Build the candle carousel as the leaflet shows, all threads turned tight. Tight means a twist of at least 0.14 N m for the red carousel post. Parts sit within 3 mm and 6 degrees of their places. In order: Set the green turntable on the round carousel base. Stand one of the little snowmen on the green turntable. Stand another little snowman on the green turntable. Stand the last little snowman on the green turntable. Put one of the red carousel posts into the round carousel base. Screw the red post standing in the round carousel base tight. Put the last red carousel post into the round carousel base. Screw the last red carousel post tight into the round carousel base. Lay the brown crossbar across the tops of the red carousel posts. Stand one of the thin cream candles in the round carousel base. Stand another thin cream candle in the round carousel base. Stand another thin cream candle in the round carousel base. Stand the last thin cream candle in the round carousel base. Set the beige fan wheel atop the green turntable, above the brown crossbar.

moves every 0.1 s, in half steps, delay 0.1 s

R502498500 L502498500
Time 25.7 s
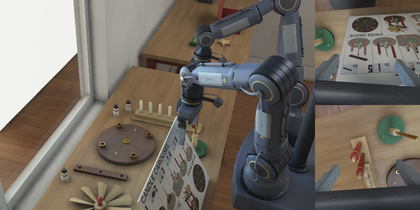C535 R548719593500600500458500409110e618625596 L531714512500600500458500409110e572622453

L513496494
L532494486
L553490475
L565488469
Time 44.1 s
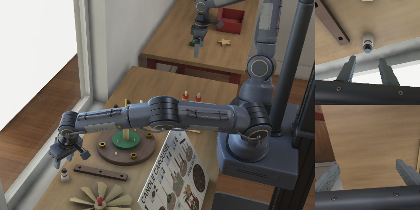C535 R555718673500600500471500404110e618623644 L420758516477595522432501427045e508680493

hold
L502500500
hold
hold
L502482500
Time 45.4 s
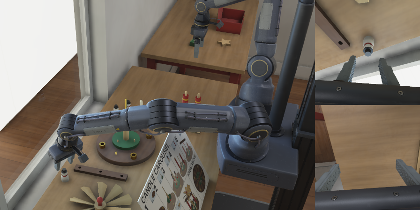C535 R555718673500600500471500404110e618623644 L420760517478595523427500431045e508681493

L502518500
L502542500
L502560498502500502500
L502560498
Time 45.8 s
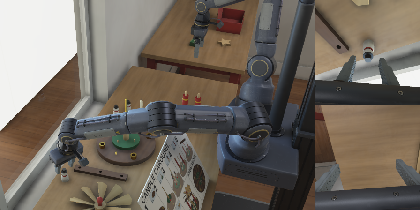C535 R555718673500600500471500404110e618623644 L420765517478595523427500431045e507684493

L504556500
L502542500
L502522500
L502508500
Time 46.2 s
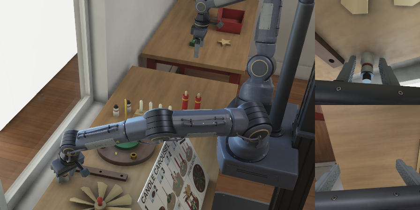C535 R555718673500600500471500404110e618623644 L420776516478594524427500431045e506690493

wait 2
L502496500500500500460
L502496500500500500460
L502496500500500500460
L502498500
hold
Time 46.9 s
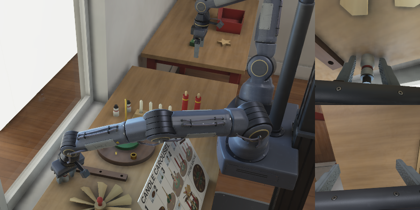C535 R555718673500600500471500404110e618623644 L420776517478595524427500431045e506691493

L502498500500500500470
hold
hold
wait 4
L504472502500496500500e506484492
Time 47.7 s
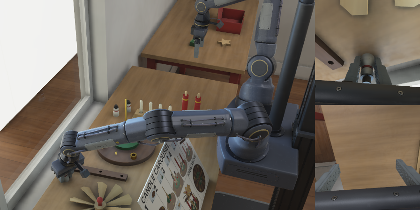C535 R555718673500600500471500404110e618623644 L420776517478595524427500431026e506691493

L504444504500492500500
L508432510500480502500
L514438518500468500500
L516440522500462500500
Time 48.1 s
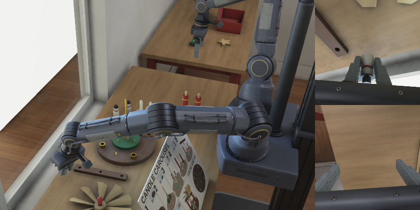C535 R555718673500600500471500404110e618623644 L421766518475594521435500424026e507684492

L516448520500462500500
L516452522500460500500
L518454524500460500500
L518456526500460500500
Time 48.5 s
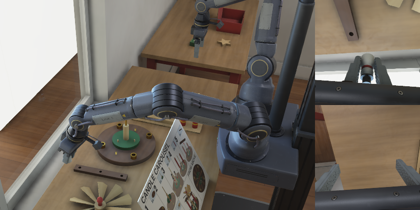C535 R555718673500600500471500404110e618623644 L424756523470594513459500409026e511669496

L520458528500460498500
L519462532500460498500
L519466532500462500500
L521470534500460500500
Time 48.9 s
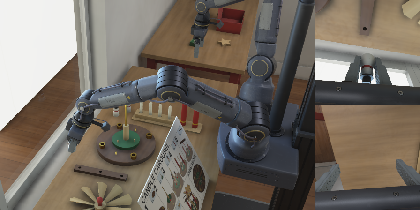C535 R555718673500600500471500404110e618623644 L428748529468595504486500401026e514659504

L523472534500460500500
L523476538500460500500
L525478540500460500500
L525480542500460500500
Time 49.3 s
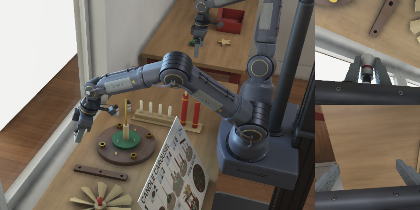C535 R555718673500600500471500404110e618623644 L432742537468594495515500401026e517653514

L527484542500460500500
L527488544498460500500
L529488546498460500500
L529488548500462500500
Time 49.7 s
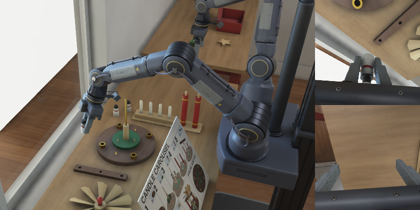C535 R555718673500600500471500404110e618623644 L437739546470594485542499409026e520650526

L529488548500460500500
L527488546500460500500
L529490546500460500500
L529488546500460500500
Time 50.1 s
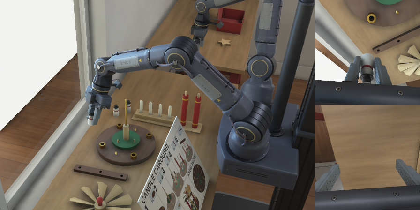C535 R555718673500600500471500404110e618623644 L443737556476594478566499425026e522650536

L529490546500460500500
L531492547500460500500
L531496541500462500500
L529500536500462500500
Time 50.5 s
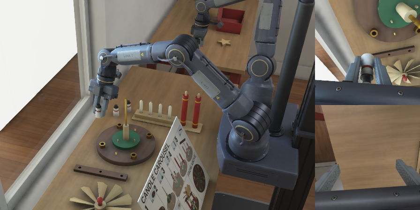C535 R555718673500600500471500404110e618623644 L449736566483594471585499447026e524653546

L529504534500460500500
L529508530500460500500
L532512527500462500500
L534518521500462500500
